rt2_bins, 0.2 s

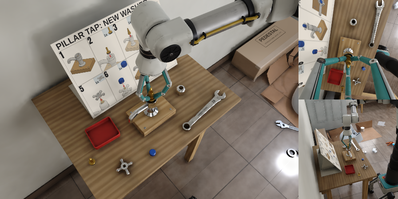R 523 -84 976, 0 0 -100, -96 27 0, 14, tips 0 -13 199, 11 8 200, -12 7 199. Base. Camera 177 175 1633, 43 -31 -85, -59 -81 0

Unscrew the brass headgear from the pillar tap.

0 128 128 127 128 128 205 254 128 128 128 128 128 128 129 127 128 128 128 128
